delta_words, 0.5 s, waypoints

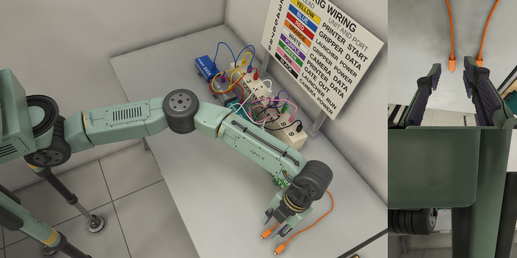R 226 841 249, -16 98 -13, 62 0 -79, 38. Base. Camera 896, 0 82 57, 100 0 0

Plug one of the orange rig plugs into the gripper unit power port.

R right 1 down 34 away 1 tipaway 0 close 4 B500500500
